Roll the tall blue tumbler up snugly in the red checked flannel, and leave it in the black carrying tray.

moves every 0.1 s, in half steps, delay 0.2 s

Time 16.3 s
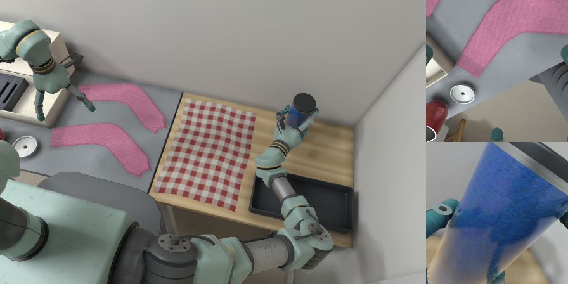C561 R585717403556507583583500444099t500448648i551531646m449532646e565686290 L398691393500600500597500475142t500582647i571459647m429459647e332645372

Rt500519496i496491500m506488500
Rt500522496i495488501m506485500
hold
hold
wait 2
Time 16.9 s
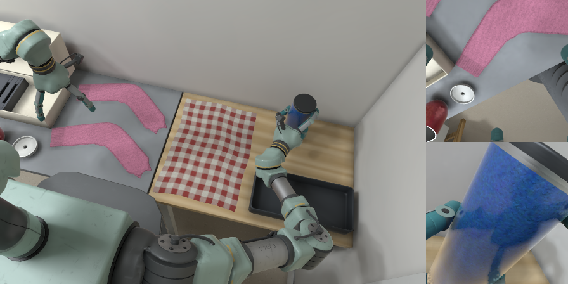C561 R585717402556507583583500444097t500450647i551531647m449532646e565686290 L398691393500600500597500475142t500582647i571459647m429459647e332645372

R501498496
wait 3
R497480492 L511502492500492500500t500496500i496502500m504502500
R492464487500500502500 L527510484500482500500t500488500i489506500m511506500
R479444479497506510500 L546518472500470500500t500488500i490506500m510506500
R463434475493512519500t500509499i500496500m501495501 L560524464500462500500t500490500i491506500m509506500
R445444472490518529500t500514498i499494500m502493501 L567528457500456500500t500494500i491506500m509506500
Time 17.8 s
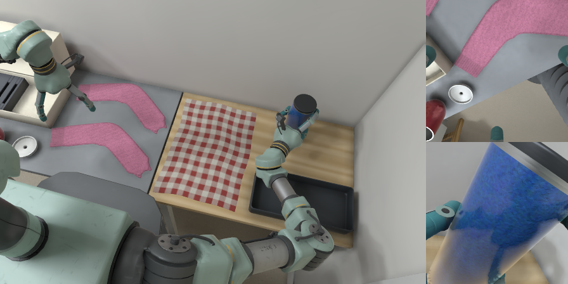C561 R585715401556508582583500444097t500450647i550531647m449532646e566684288 L400692392500600500598500480131t500574647i563463647m437463647e335647374

R435462475487522536500t500519496i499492500m503490501 L569530455500452500500t500495500i490506500m510506500
R430482480484524540500t500522495i499489499m505486500 L571530456500452500500t500495500i490505500m510505500
R430496484482524542500t500525495i499486500m506484500 L571530458500452500500t500494500i490505500m510505500
R429502486482524542500t500528494i499484500m507481499 L573532456500452500500t500493500i490505500m510505500
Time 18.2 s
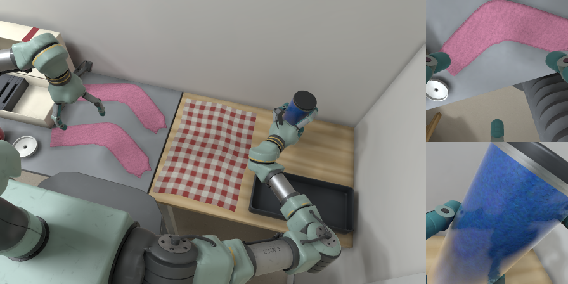C561 R577708397561520576576510436098t500450647i550532646m448532647e567683289 L411696385500600500600500503108t500565647i552470647m448470647e344653378

R431506486482526540500 L573532456500450498500t500492500i490506500m510506500e572536522
R432506484484526540500 L573530456500450498500t500491500i490506500m510506500
R432506484484526540500 L571530456500450500500t500491500i490506500m510506500e576526519
R432504484484526542500 L571530456500452500500t500491500i489506500m511506500e578524517
